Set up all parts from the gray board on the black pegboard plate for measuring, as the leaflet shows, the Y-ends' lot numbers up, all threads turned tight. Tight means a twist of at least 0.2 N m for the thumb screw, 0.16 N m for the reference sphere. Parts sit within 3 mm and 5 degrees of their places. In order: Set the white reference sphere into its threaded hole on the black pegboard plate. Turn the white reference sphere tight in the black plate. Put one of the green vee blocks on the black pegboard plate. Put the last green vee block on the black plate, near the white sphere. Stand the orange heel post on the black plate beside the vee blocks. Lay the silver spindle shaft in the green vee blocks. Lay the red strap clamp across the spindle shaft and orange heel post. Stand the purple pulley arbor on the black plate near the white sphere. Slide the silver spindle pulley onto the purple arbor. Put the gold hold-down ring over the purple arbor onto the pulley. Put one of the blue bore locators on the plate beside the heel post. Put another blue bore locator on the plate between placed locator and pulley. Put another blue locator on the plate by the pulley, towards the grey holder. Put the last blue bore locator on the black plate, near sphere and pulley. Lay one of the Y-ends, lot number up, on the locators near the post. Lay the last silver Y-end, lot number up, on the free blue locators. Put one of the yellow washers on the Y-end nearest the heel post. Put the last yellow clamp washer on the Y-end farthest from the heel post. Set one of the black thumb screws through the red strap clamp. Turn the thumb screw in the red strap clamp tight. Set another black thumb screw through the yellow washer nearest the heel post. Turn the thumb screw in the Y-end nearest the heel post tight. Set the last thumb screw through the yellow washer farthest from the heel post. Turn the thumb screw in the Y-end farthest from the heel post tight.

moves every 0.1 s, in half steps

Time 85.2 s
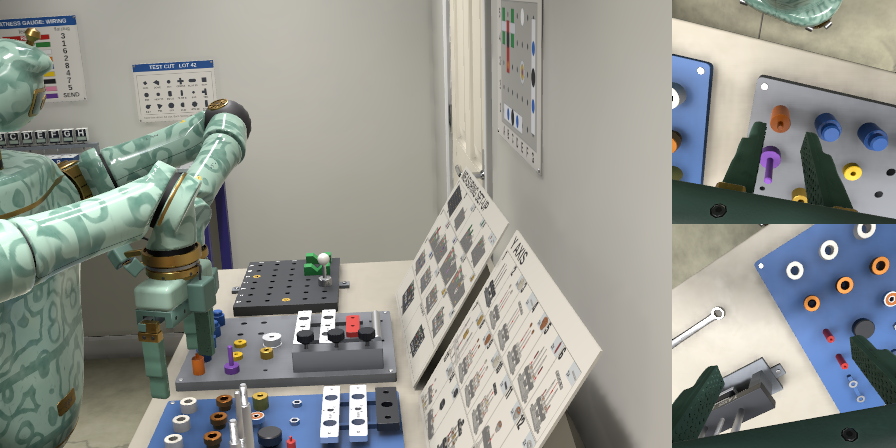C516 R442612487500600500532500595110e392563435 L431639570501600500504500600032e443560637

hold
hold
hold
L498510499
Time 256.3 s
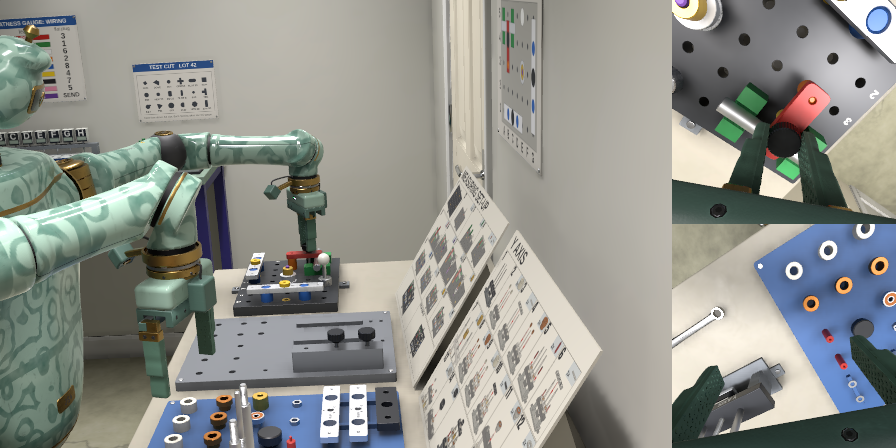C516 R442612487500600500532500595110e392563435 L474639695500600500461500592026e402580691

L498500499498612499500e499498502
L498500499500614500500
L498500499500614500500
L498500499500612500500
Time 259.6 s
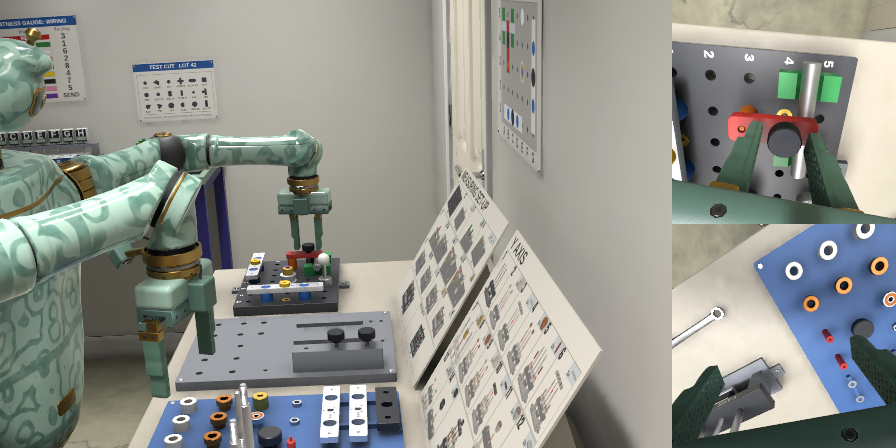C516 R442612487500600500532500595110e392563435 L474639695501600500600499492037e402581691

L500500500499388502500
L500500500499386502500
L498498499500386500500
L498498499500388500500
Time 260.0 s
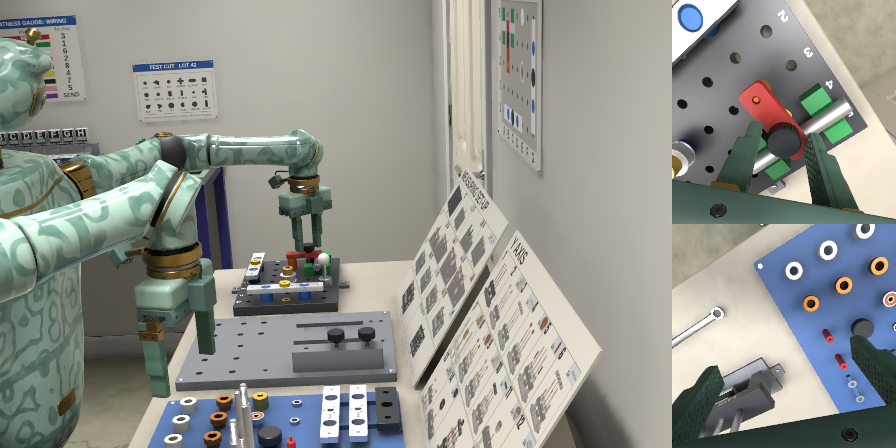C516 R442612487500600500532500595110e392563435 L474639695500600500573500569037e402581691

L498498499500388500500
L500500500500388500500e502490501
L500500500500388500500
L500498500500388500500
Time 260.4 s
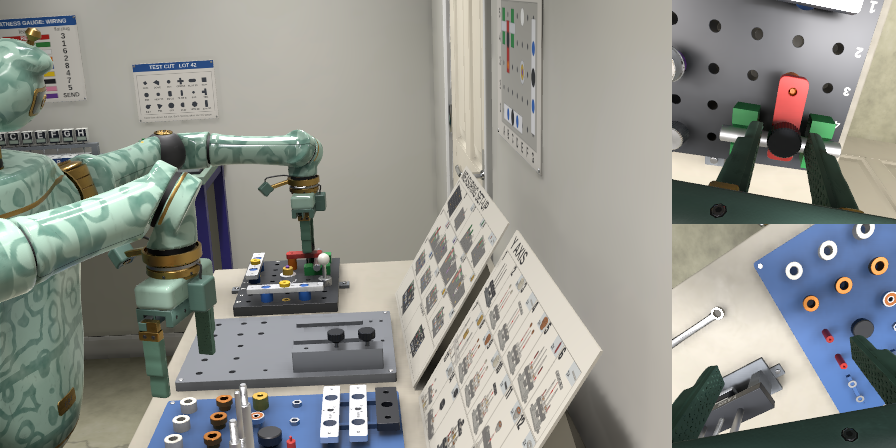C516 R442612487500600500532500595110e392563435 L474639695501600500499500600037e402580691

L497498501499388502500
L497498501499388502500
L500498500500386500500
L500500500500386500500
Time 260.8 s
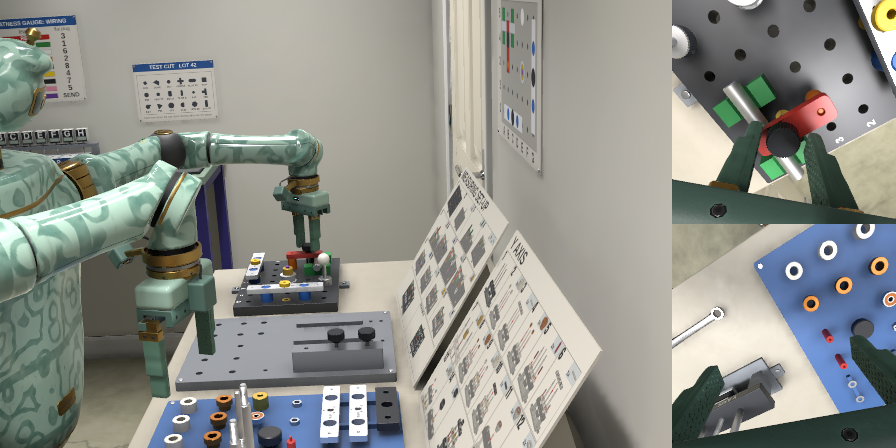C516 R442612487500600500532500595110e392563435 L474639695500600500425500566037e402580691

L498500499500388500500
L498500499500388500500e499494502
L500498500500388500500
L500496500500394500500
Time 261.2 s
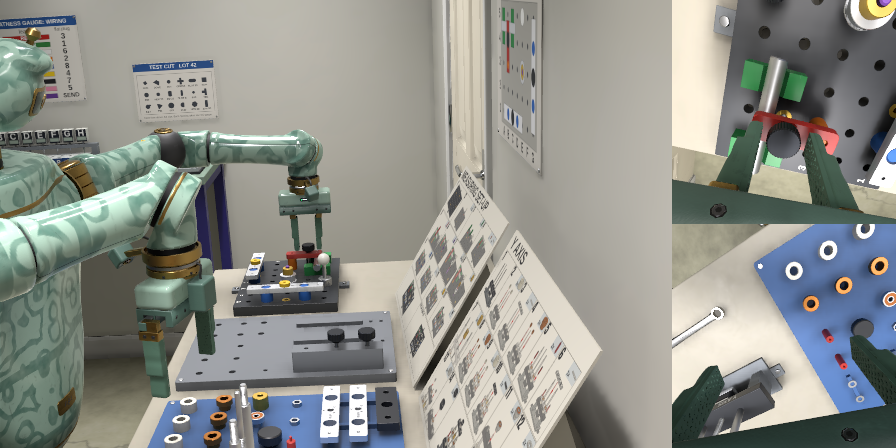C516 R442612487500600500532500595110e392563435 L474639695500600500400500500037e402579691

L497498501500434500500
L497500501500476500500
hold
hold
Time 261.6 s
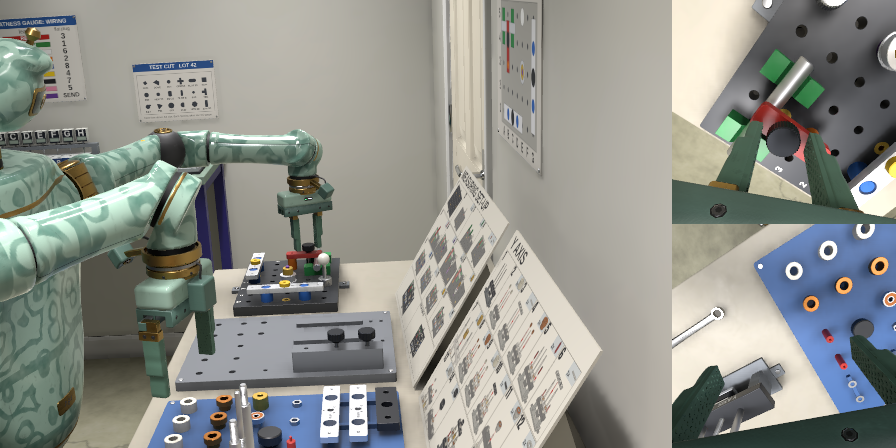C516 R442612487500600500532500595110e392563435 L474639695500600500408500461037e402579691

L500498500500500500463
hold
hold
hold
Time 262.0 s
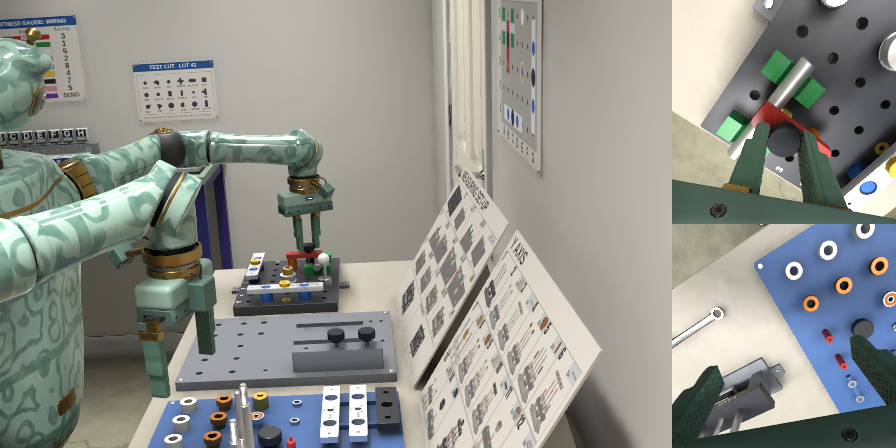C516 R442612487500600500532500595110e392563435 L474639695500600500408500461026e402579691

L498498499500508500500
L498498499500544500500
L498498499500582500500
L498498499500602500500
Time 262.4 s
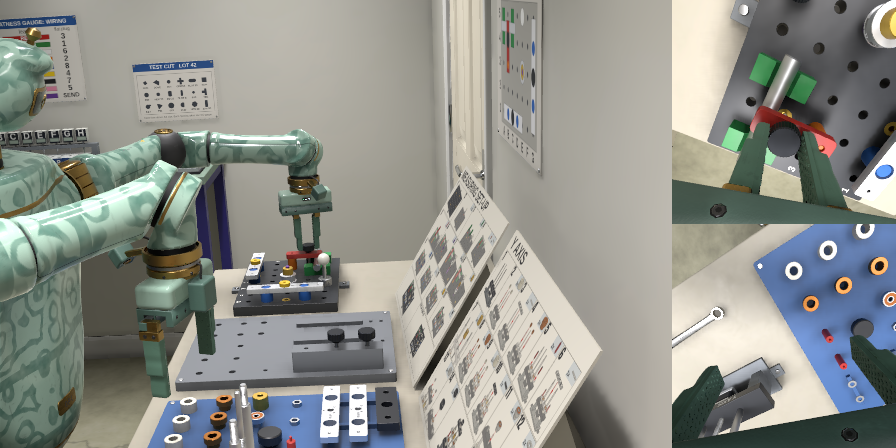C516 R442612487500600500532500595110e392563435 L474639695500600500402500481026e402579691

L498498499500606500500
L498498499500606500500e502494501
L498498499500606500500
L498498499500608500500
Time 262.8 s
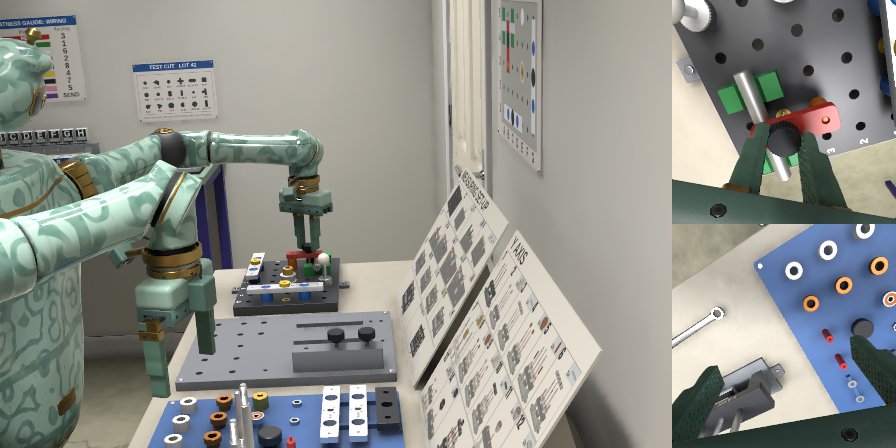C516 R442612487500600500532500595110e392563435 L474639695500600500422500563026e402579691

L498498499500608500500
L498498499498606499500
L498498499498606499500
L498498499500606500500
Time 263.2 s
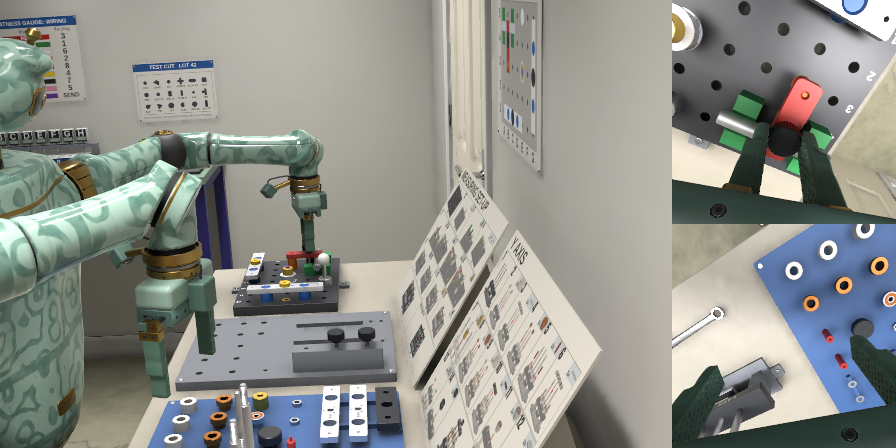C516 R442612487500600500532500595110e392563435 L474639695500600500480500598026e402580691

L498498499500606500500
L498498499500606500500
L497498501500606500500
L497498501498606499500
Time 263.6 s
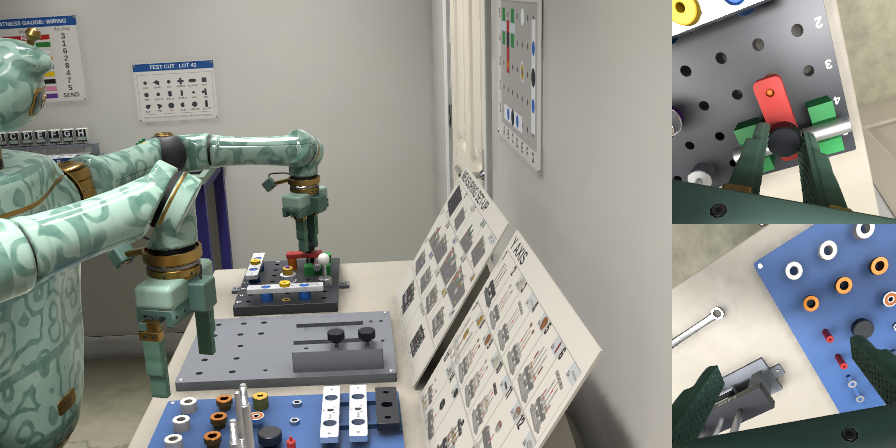C516 R442612487500600500532500595110e392563435 L474639695500600500555500583026e402581691

L497498501498606499500e499496502
L497498501500606500500
L497498501500606500500
L497498501500606500500
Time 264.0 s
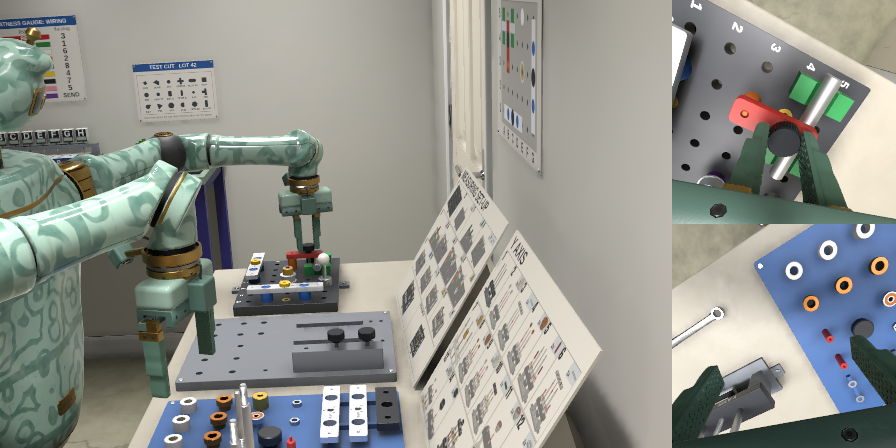C516 R442612487500600500532500595110e392563435 L474639695500600500599500511026e402581691

L497498501500608500500
L500498500500608500500
L498498499500608500500
L498498499501608498500
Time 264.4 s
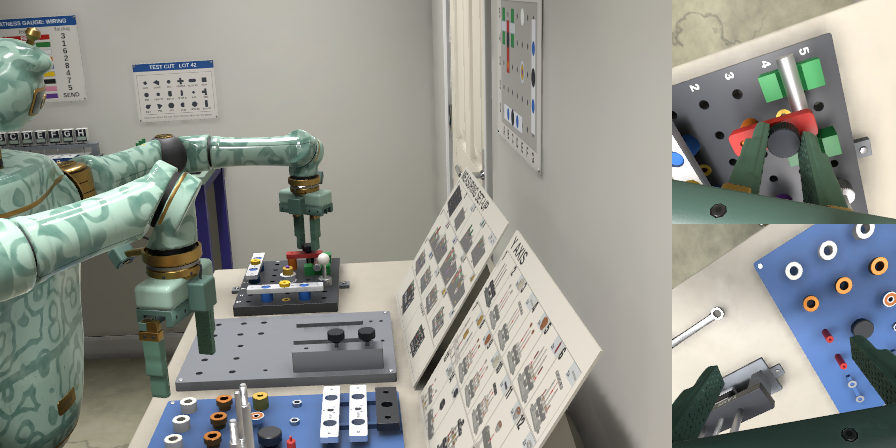C516 R442612487500600500532500595110e392563435 L474639695500600500584500446027e402582691

L498498499499606497500
L500498500498602499500e497496501
L500498500500600500500
L500498500500598500500
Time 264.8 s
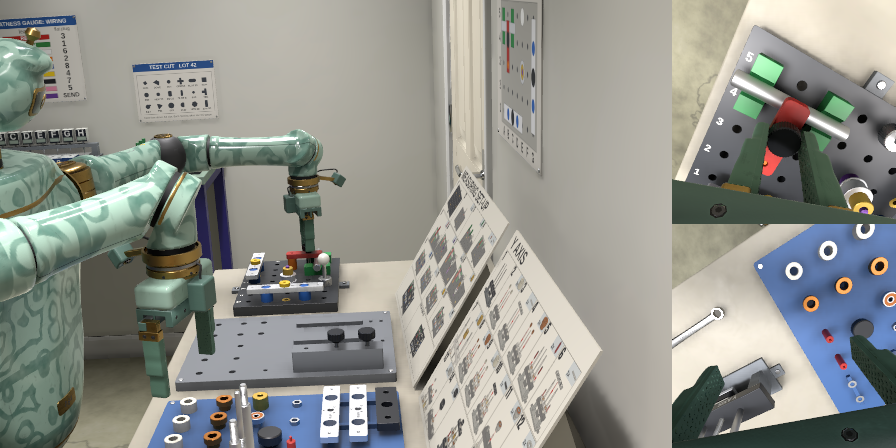C516 R442612487500600500532500595110e392563435 L474639695500600500524500403027e402582691

L498498499500590500500
L498498499500558500500
hold
hold
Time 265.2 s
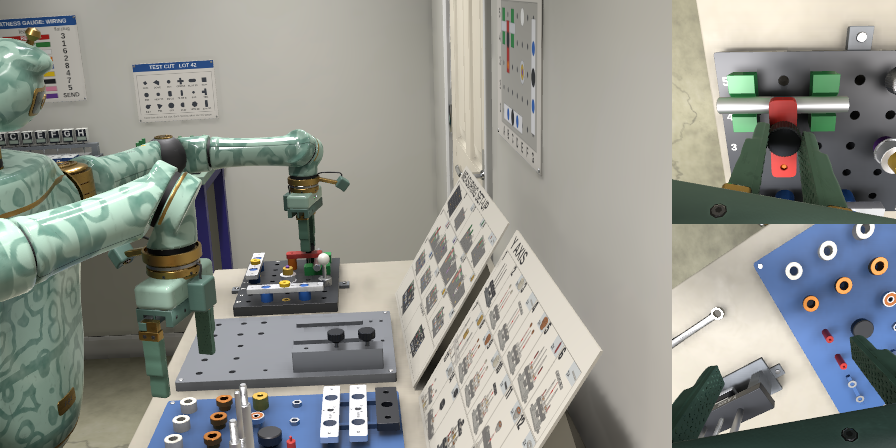C516 R442612487500600500532500595110e392563435 L474639695500600500473500404026e402582691

hold
L500498500500514500500
L500498500500528500500
L498498499498534499500
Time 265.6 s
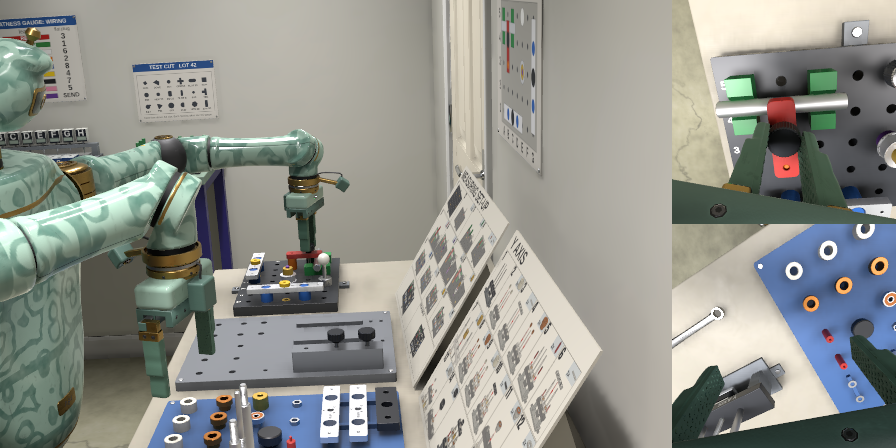C516 R442612487500600500532500595110e392563435 L474639695500600500464500407026e402583691

L498500499498534499500
L498500499500524500500e498514499
L498500499500512500500
hold
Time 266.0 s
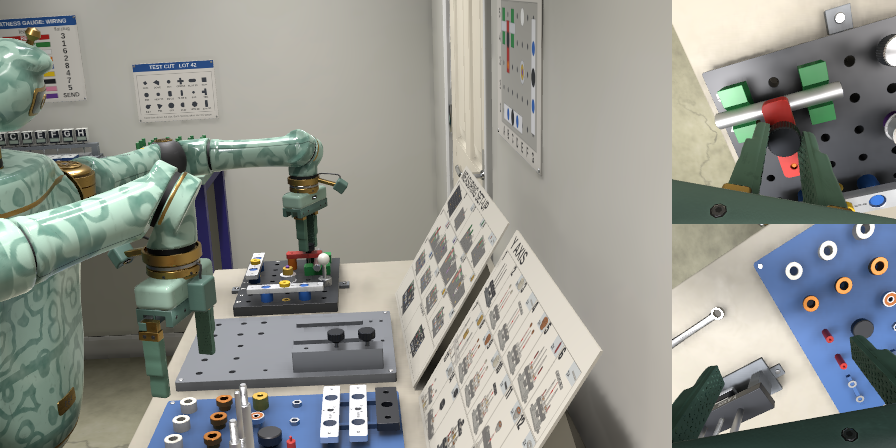C516 R442612487500600500532500595110e392563435 L474639695500600500449500414026e402584691

hold
L498500499500500500511
hold
hold
hold
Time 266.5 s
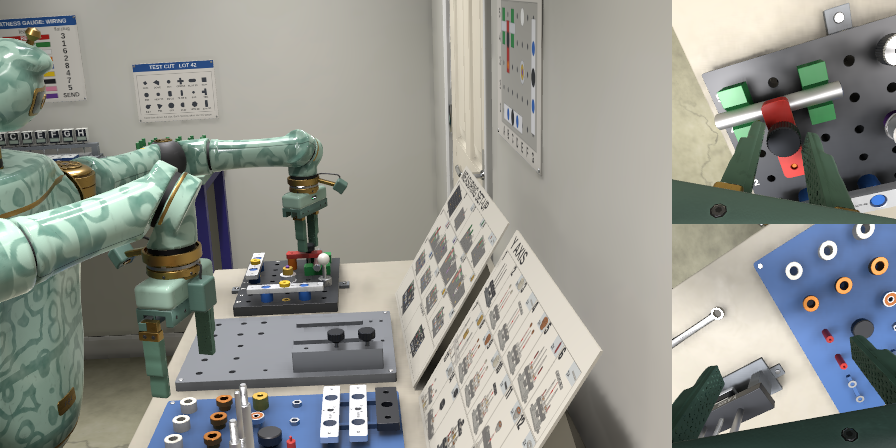C516 R442612487500600500532500595110e392563435 L474639695500600500449500414037e402584691

hold
L500498500
L500498500500486500500
L500498500500444500500
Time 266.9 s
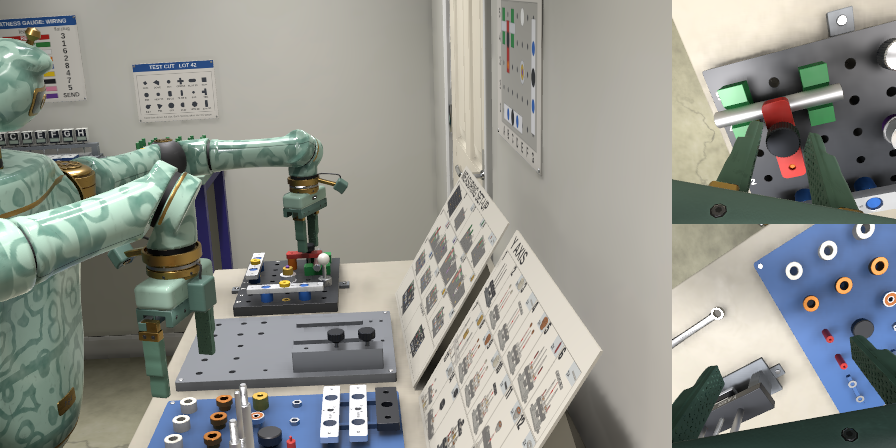C516 R442612487500600500532500595110e392563435 L474639695500600500456500410037e402584691

L500498500500406500500
L500498500500390500500
L498500499500388500500
L497500501500388500500
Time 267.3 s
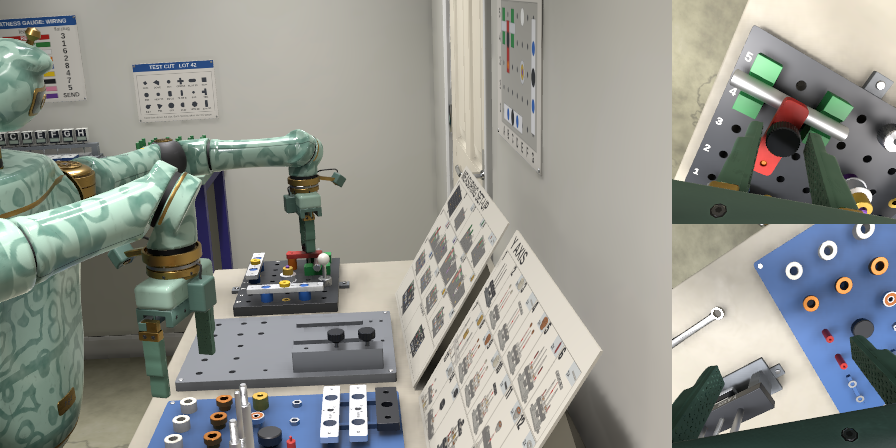C516 R442612487500600500532500595110e392563435 L474639695500600500534500406037e402584691

L497498501500386500500
L500498500500386500500
L500500500500400500500
L500500500500442500500
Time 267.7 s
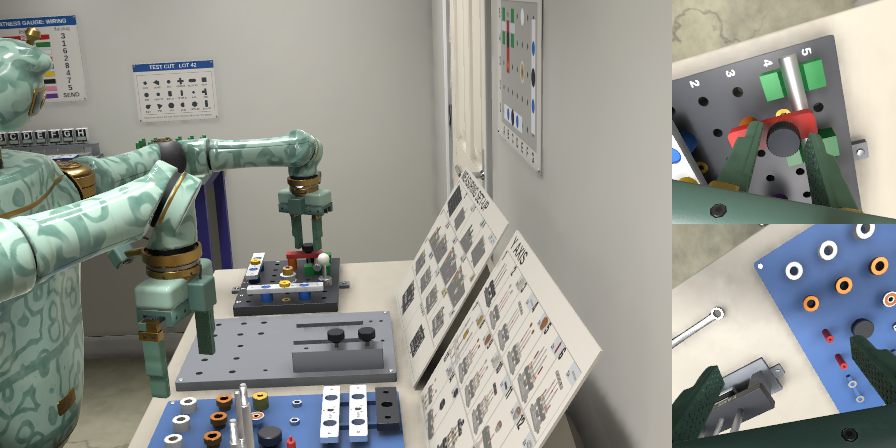C516 R442612487500600500532500595110e392563435 L474639695500600500586500450037e402584691

L498498499500480500500
L498498499
L499498502500500500463
L499500502
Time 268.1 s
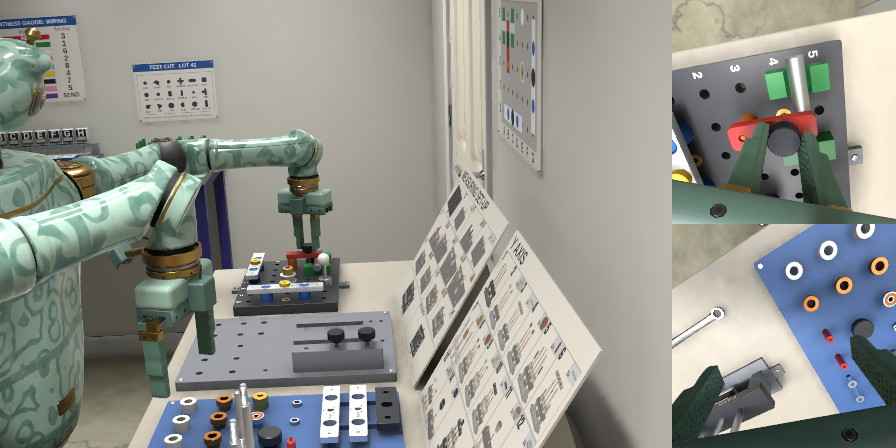C516 R442612487500600500532500595110e392563435 L474639695500600500591500458026e402584691

hold
hold
L500500500500512500500
L500500500500548500500
L498500499500580500500e502492501
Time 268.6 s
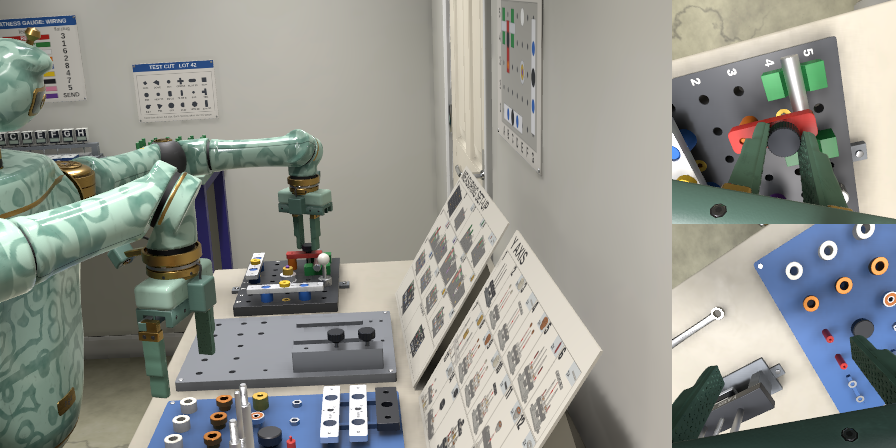C516 R442612487500600500532500595110e392563435 L474639695500600500584500445027e402584691

L498500499500594500500
L500498500500596500500
L500498500500598500500
L500498500500586500500
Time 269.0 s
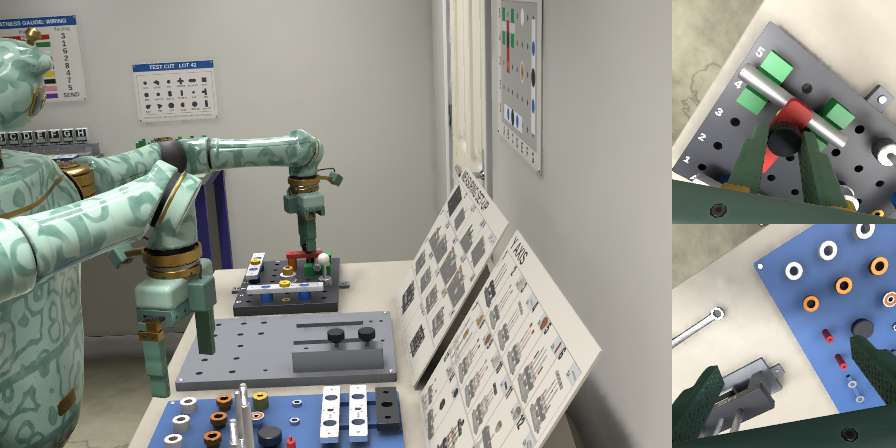C516 R442612487500600500532500595110e392563435 L474639695500600500538500408027e402584691

L498500499500550500500
hold
L500500500498504499500
hold
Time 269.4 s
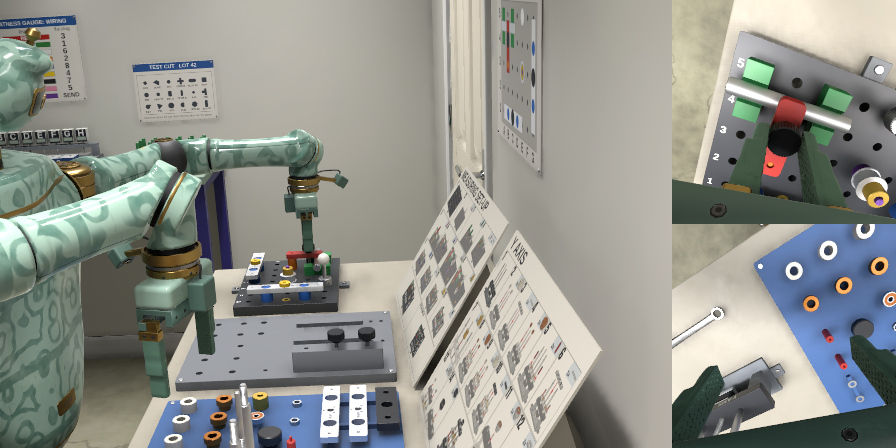C516 R442612487500600500532500595110e392563435 L474639695500600500508501400026e402584691

hold
L500498500500532500500
L500498500500560500500
L498500499500548500500
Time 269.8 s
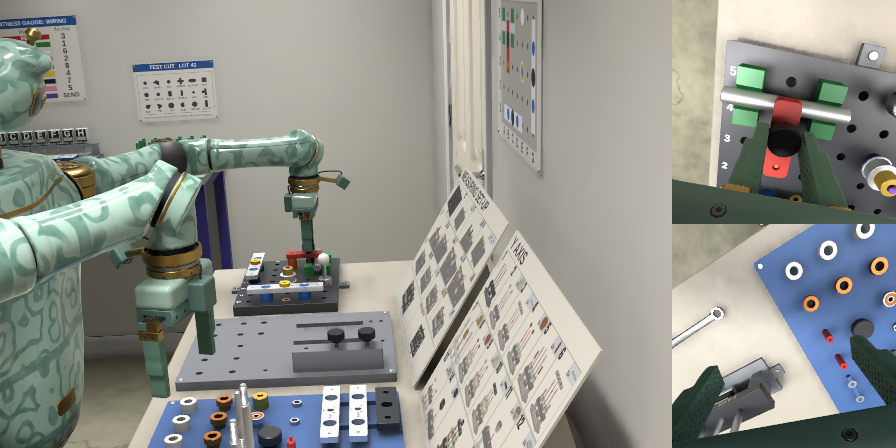C516 R442612487500600500532500595110e392563435 L474639695500600500493500400027e402584691

hold
hold
L498500499498502499500
hold
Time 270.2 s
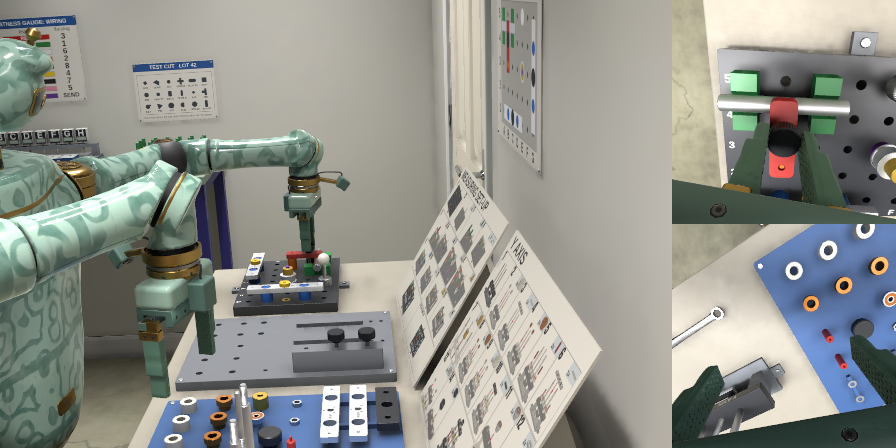C516 R442612487500600500532500595110e392563435 L474639695500600500479500402026e402584691

hold
L498500499500502500500
L498500499500504500500
hold
hold
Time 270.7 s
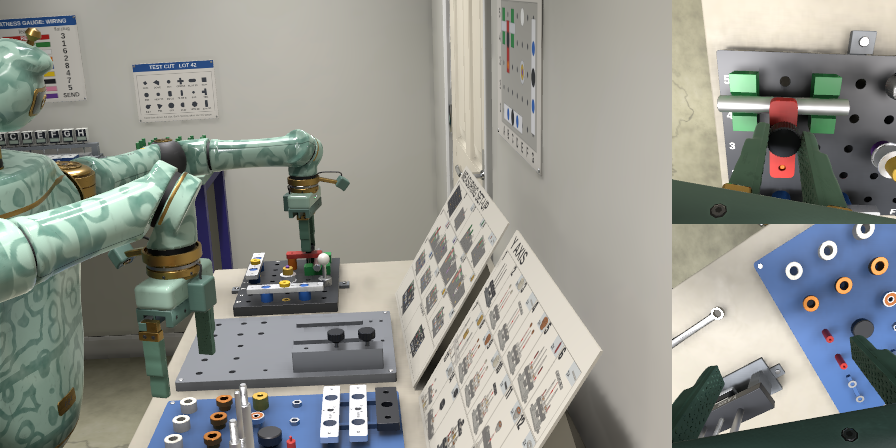C516 R442612487500600500532500595110e392563435 L474639695500600500477500403026e402584691

L498496499
L498492499
L498488499
L498484499
hold
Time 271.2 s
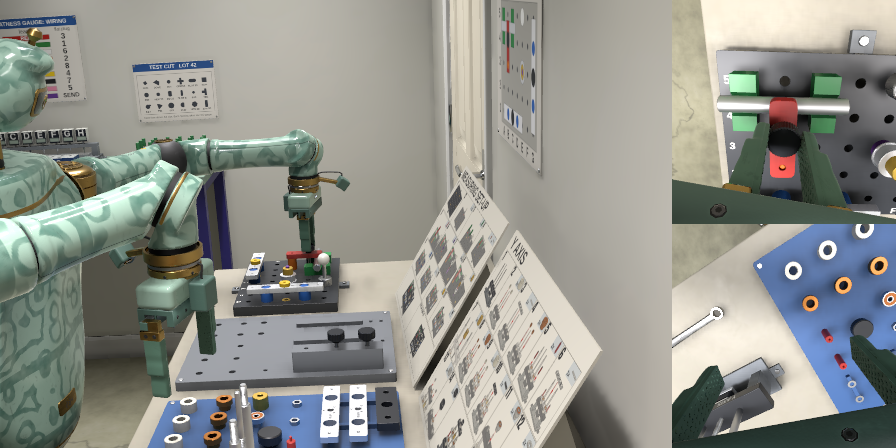C516 R443612487500600500532500595110e392563435 L474639695500600500477500403026e402584691

hold
hold
L498486499
L498486499500500500513
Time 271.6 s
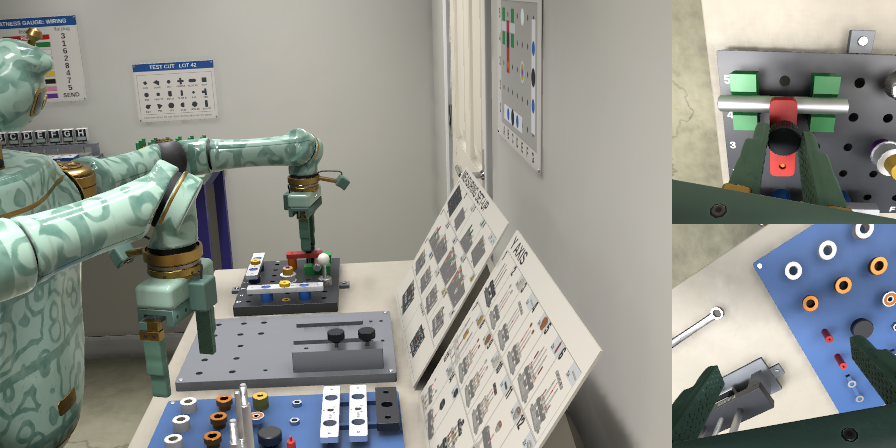C516 R443612487500600500532500595110e392563435 L474638695500600500477500403026e402584691

L498488499
hold
hold
L500500500
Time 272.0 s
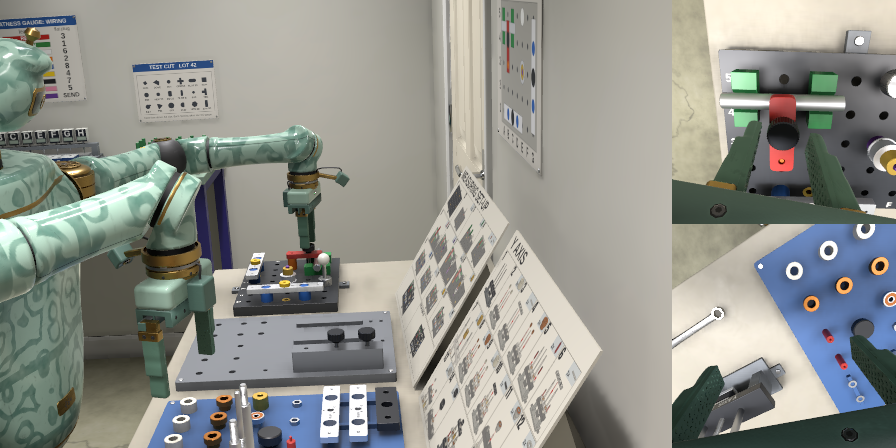C516 R442612487500600500532500595110e392563435 L474636695500600500477500403039e402584691

L498482499
L499466495
L502460473500490500500
L506466448500480500500
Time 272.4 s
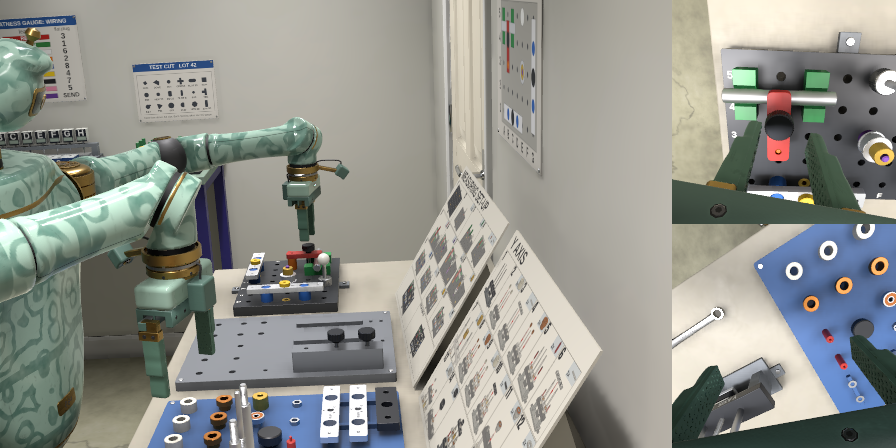C516 R442612487500600500532500595110e392563435 L474631693500600500480500402039e402583691

L508480425500470500500
L509492412500464500500
L509498407499462502500
L509498407499462502500
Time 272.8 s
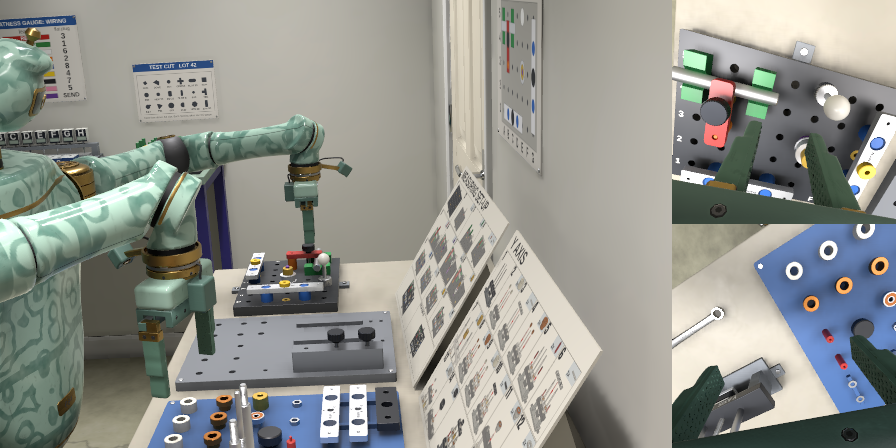C516 R442612487500600500532500595110e392563435 L476628677501600500501500400039e406582689

L509498407499462502500
L508498409500462500500e532488482
L508500409500464500500
L511498408500464500500
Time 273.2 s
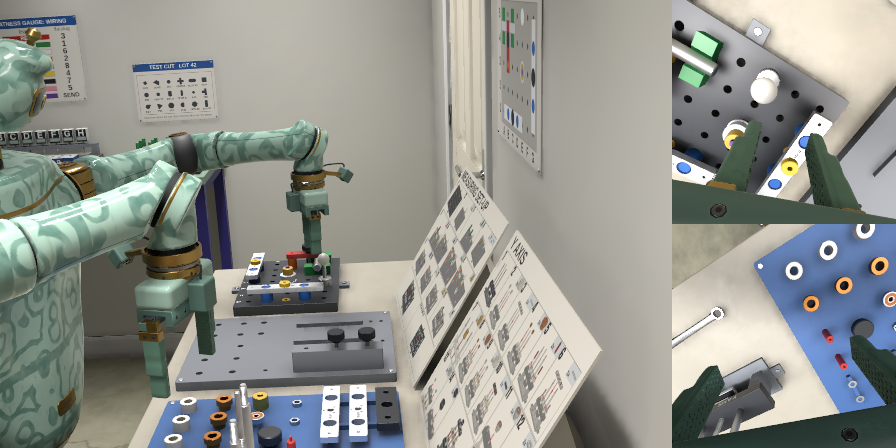C516 R442612487500600500532500595110e392563435 L478628658500600501528500404039e413581685

L511498408500462500500
L509498407498462499500
L508498409498462499500
L510498410500462500500
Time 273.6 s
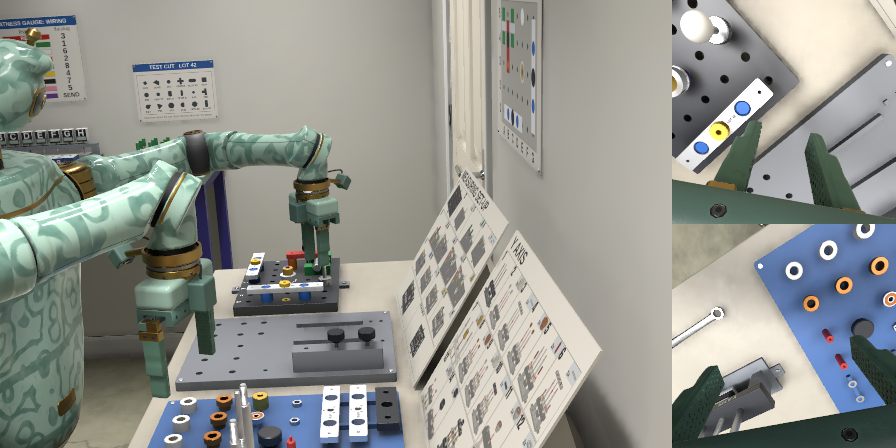C516 R442612487500600500532500595110e392563435 L481628636500600500556500417039e422579678

L511498408500462500500
L509500407500462500500
L508498409498462499500
L510498410498462499500
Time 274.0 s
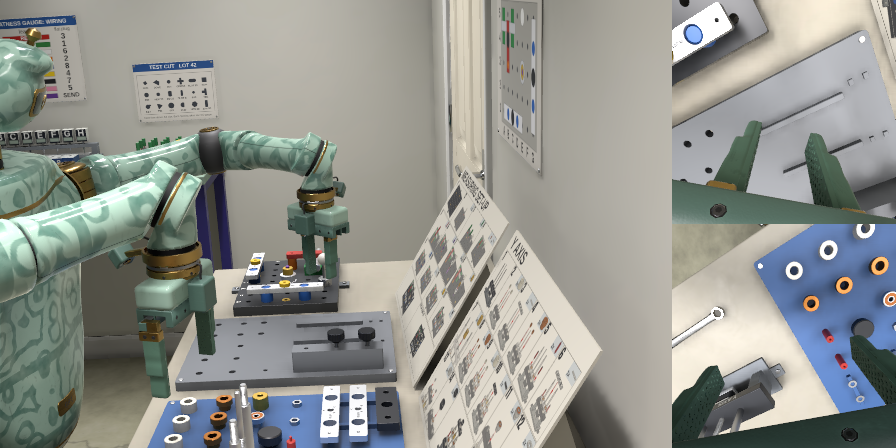C516 R442612487500600500532500595110e392563435 L483628616500600500577500436039e432576667

L510498410500464500500e539478439
L509498407500464500500
L509498407498462499500
L510498410498462499500
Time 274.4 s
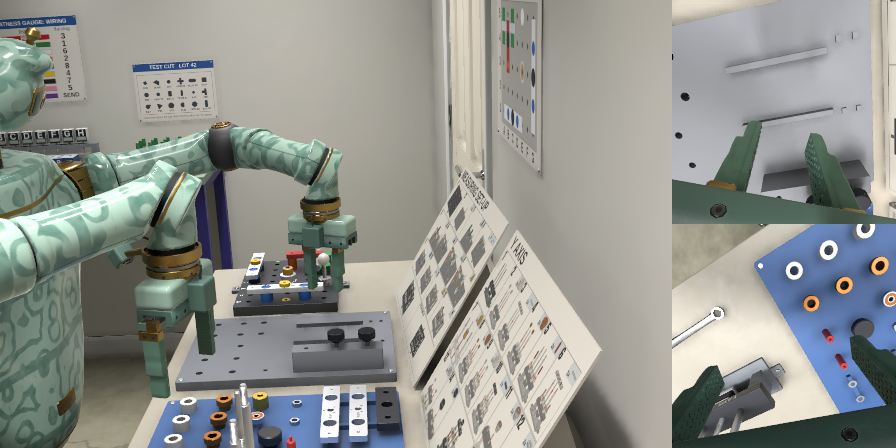C516 R442612487500600500532500595110e392563435 L485628596500600500591500459039e440572653

L512498409500462500500
L511498408500462500500
L508500409499464497500
L509504415499464497500
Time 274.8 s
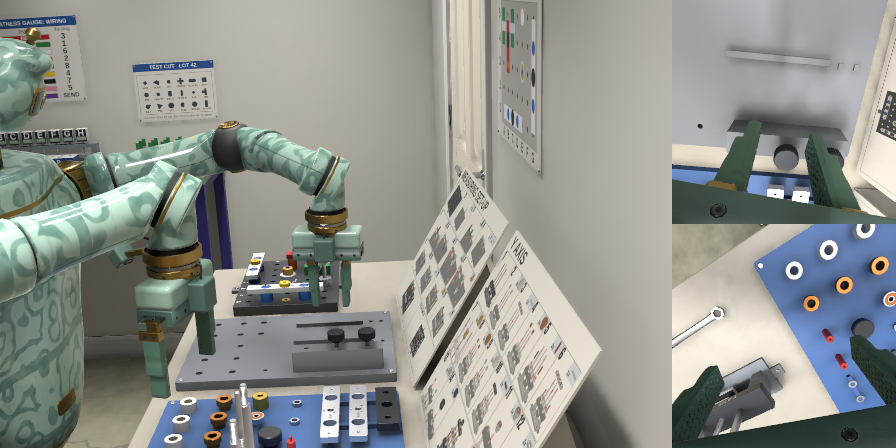C516 R442612487500600500532500595110e392563435 L487628577500600500599500486039e446570636

L506516440498464499500
L502526469500466500500
L502520489500478500500
hold
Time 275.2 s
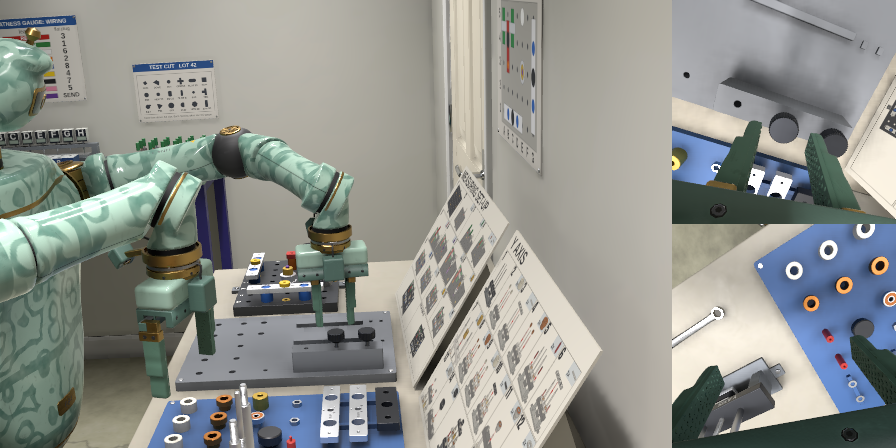C516 R442612487500600500532500595110e392563435 L488632568500600500600500509039e447571627

hold
hold
L499500502
hold
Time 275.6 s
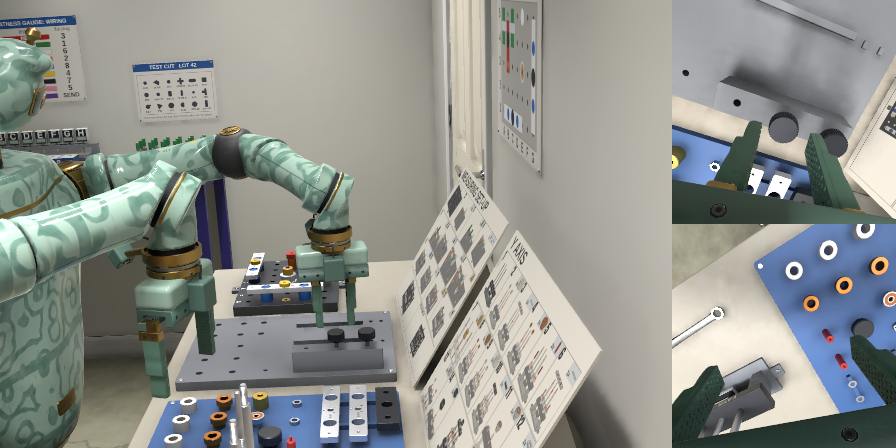C516 R442612487500600500532500595110e392563435 L488633568500600500600500509039e447571627

L498500503
hold
hold
hold
